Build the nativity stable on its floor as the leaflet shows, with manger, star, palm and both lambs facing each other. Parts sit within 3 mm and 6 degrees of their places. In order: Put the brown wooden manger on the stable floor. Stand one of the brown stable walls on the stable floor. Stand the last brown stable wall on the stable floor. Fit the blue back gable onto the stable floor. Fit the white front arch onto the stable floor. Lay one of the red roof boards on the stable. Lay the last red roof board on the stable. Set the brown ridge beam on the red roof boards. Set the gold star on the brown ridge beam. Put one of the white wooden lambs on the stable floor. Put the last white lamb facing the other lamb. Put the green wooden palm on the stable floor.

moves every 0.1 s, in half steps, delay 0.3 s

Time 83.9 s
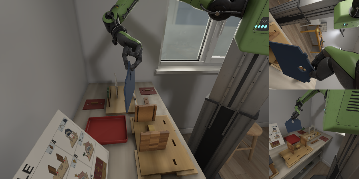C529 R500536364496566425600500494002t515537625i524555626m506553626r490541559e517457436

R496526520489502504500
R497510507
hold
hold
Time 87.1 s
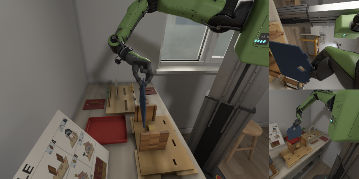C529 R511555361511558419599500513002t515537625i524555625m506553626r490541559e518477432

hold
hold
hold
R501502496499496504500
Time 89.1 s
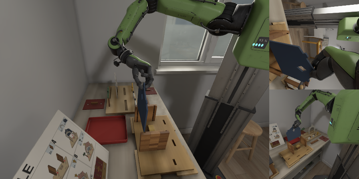C529 R512557359512558420598507519002t515537625i524555625m506553626r490541559e518475429

R500490500500500497500
R499482502501500496500
R497480500501500496500
R498482499501502496500
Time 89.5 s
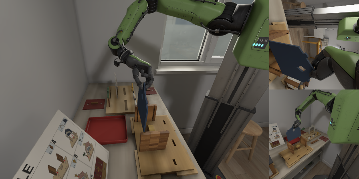C529 R512556359512558420598506519002t515537625i524555625m506553626r490541559e518475429

R500488500
hold
R502498501500500500500
hold
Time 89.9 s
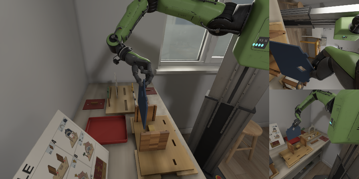C529 R511553359513558420598503518002t515537625i524555625m506553626r490541559e518475429

R501500498
R501508498e500508500
R502518501e500520500
R500522500e500524500
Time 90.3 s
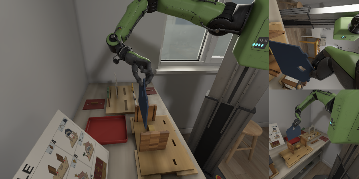C529 R512553359514558420598502518002t515537625i524555625m506553626r490541559e518475429

R500514500e500520500
Re500508500
hold
hold
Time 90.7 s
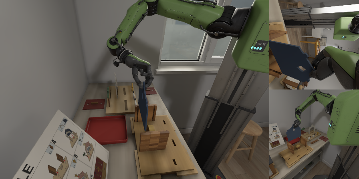C529 R512556359514558420598502518002t515537625i524555625m506553626r490541559e518478430

hold
R498502499
R494502498500500503500
R496502499
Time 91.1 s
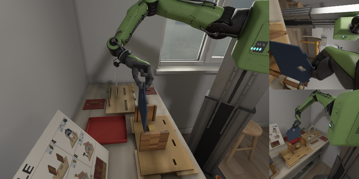C529 R512556359514558420598502518002t515537625i524555625m506553626r490541559e518478430

R498504499
R503508500499500502500
R503508500
hold
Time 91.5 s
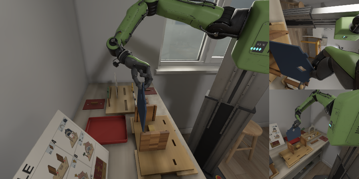C529 R511557359513559420598504518002t515537625i524555625m506553626r490541559e518479429

hold
hold
R504500495
R507500495
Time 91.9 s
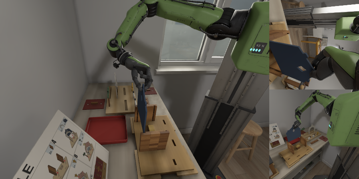C529 R511558359513558420598504518002t515537625i524555625m506553626r490541559e518479429

R504502501497500500500
R500506510493500502500
R500510513493500502500
R500510510496500499500
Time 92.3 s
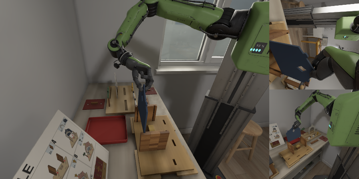C529 R512558358512558419598505518002t515537625i524555625m506553626r490541559e518480430

hold
R500500500
hold
hold
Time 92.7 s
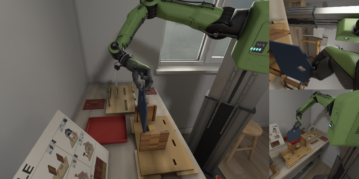C529 R512560360512555417598505518002t515537625i524555625m506553626r490541559e518482431

R500500500500500503500
R498502499499500504500
R500502500
hold
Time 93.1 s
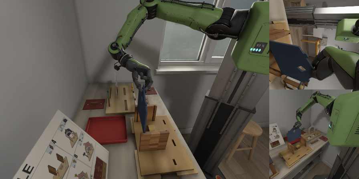C529 R512560360512555417598506518002t515537625i524555625m506553626r490541559e518481431

R500500500
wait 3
R500502500e500506500
R500514500e500516500
R501530498e500530500
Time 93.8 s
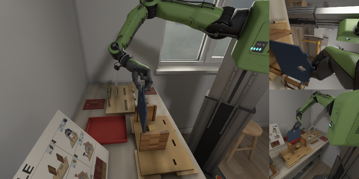C529 R511561360512554417598507518002t515537625i524555625m506553626r490541559e518481431

R501544498e500542500
R498552499e500546500
R498554499e500548500
R498548499e500546500
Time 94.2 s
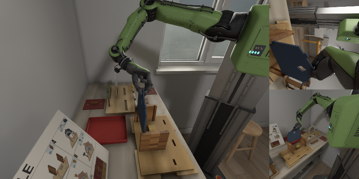C529 R512567360512555417598507518002t515537625i524555625m506553626r490541559e518487431

R500544497e500544500
R500544497e500544500
R500544497e500544500
R498538499e500542500
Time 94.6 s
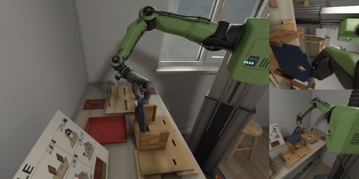C529 R512578360511555417598508518002t515537625i524555625m506553626r490541559e518497431

R498526499e502536501
R500512500
hold
hold
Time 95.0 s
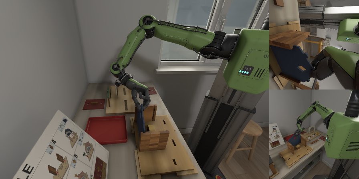C529 R511586360512554417598507518002t515537625i524555625m506553626r490541559e518506431

hold
hold
Rt500506498i500498499m500497498
Rt500502500i500499500m500499500
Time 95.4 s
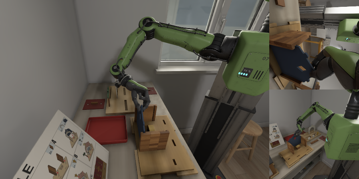C529 R511586360512554417598507518002t515537625i524555625m506553626r490541559e518507431

Rt500499500i500501500m500501500
Rt500498500i500502500m500502500
Rt500497500i500503500m500503500
Rt500496500i500504500m500504500
Rt500494500i500506500m500508500r500499503
Rt500496499r500499505
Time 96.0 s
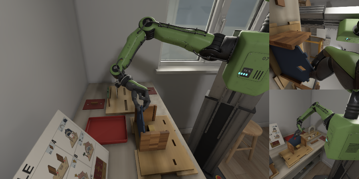C529 R511586360512554417598507518007t515534625i524557626m506556626r490541559e518507431

Rt500498499r500499505
Rr500500504
Rt500501500
hold
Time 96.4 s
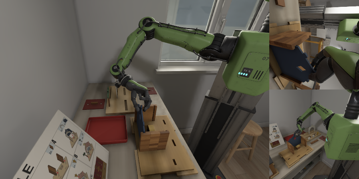C529 R511586360512554417598507518018t515530625i524563626m506563626r490540564e518507431

hold
R501496498
R501486498e500486500
R500470500e500470500
R502454501e500458500
R502446501e502454501
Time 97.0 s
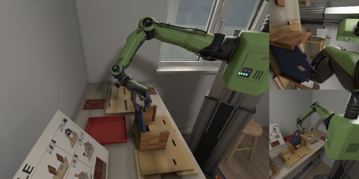C529 R511585360512554417598507518018t515530625i524563626m506564626r490540566e518506431

R502444501e502454501
R502450501e500456500
R502454501e500456500
R502454501e500456500
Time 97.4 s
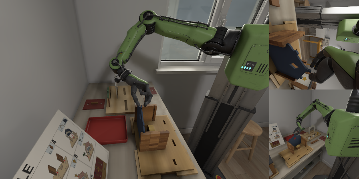C529 R511575360512554417598506519018t515530625i524563626m506564626r490540566e518496431

R502456501e500456500
R503466503e500460500
R504482501
hold
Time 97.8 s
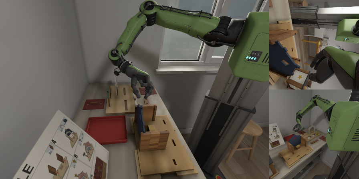C529 R511565360512554417598506519018t515530625i524563626m506564626r490540566e518486431

R498500499
hold
hold
hold
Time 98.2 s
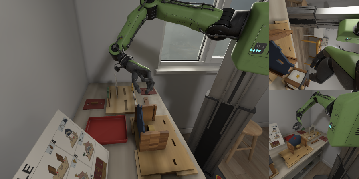C529 R512562360512554417598507518018t515530625i524563626m506564626r490540566e518483431

B502500494
B508500480
R499500502 B515500462
B520499452
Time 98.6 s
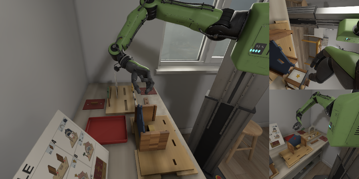C529 R511562360512554417598507518018t515530625i524563626m506564626r490540566e518483432

B521499451
B518500458
B513500471
B506500485
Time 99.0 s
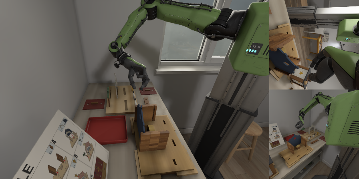C529 R504562373500554416600507505018t515530625i524563626m506564626r490540566e521483444

R504498498 B501500490
B499500483
B499500478
B499500485
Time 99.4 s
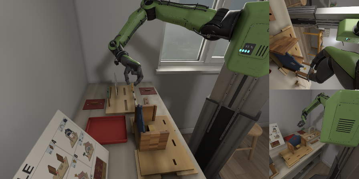C529 R500562379495554416600507498018t515530625i524563626m506564626r490540566e521483447

hold
hold
hold
hold
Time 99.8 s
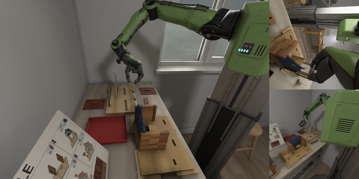C529 R500562385491554417600507494018t515530625i524563626m506564626r490540566e524483452

hold
hold
hold
hold
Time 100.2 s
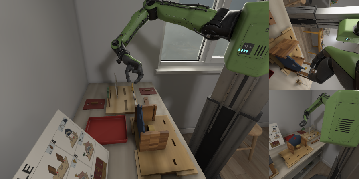C529 R500562385491554417600507493018t515530625i524563626m506564626r490540566e524483452

R480508496503514505500t500497500i500503500m500502500
R457516496504528511500
R449518500504532514500
R448518501504534514500
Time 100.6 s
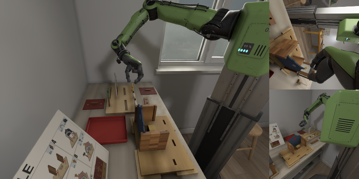C529 R500562385490555417599507492018t515530625i524563626m506564626r490540566e525483453

R446516503506534512500
R447514506504536511500
R447512508502536510500
R450510511502534510500
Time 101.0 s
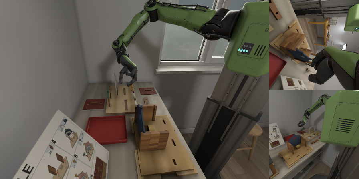C529 R488566385465555425593517469023t515528625i524566626m506566626r490540566e527486457

R450510514502534510500
R449508515502536510500
R451506517501536508500
R452506521501536508500
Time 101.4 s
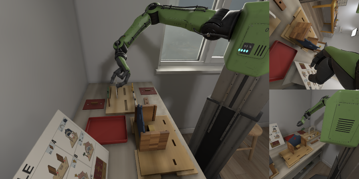C529 R475568388443554438581525447023t515528625i524566626m506566626r490540566e529489460

R454506525501536508500
R456504526499536507500
R460502527498536506500
R460502530498536506500
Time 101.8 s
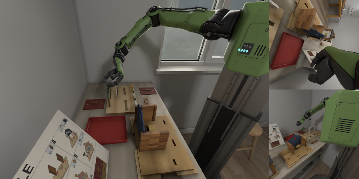C529 R464570393425550457562530427023t515528625i524566626m506566626r490540566e532493463

R464502532498536506500
R467502535498536506500
R469500534498536506500
R471500536498536506500
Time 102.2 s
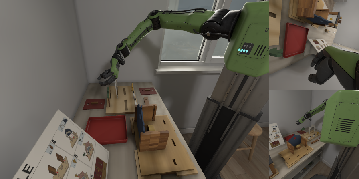C529 R455570400414546478539531413023t515528625i524566626m506566626r490540566e534498466

R474500538496536505500
R477500541496536505500
R479500542496536505500
R483502543496536505500
